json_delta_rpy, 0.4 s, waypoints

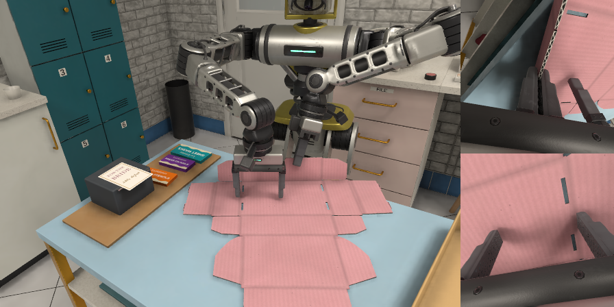R 497 0 24, 0 0 -100, 32 -95 0, 95. L 378 63 57, 32 -16 -93, 90 36 25, 2. Base. Camera 1130 250 534, -77 -39 -50, -42 91 -6

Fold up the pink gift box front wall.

{"right": {"position": {"x": -6.6, "y": 14.2, "z": -0.1}, "rotation": {"roll": 0.0, "pitch": 0.2, "yaw": -15.9}}, "left": {"position": {"x": 16.1, "y": 45.1, "z": -2.6}, "rotation": {"roll": -0.2, "pitch": 0.0, "yaw": -15.8}, "grip": 0.00}, "base": {"forward": -0.1, "left": 0.1, "turn_left": 0.0}}
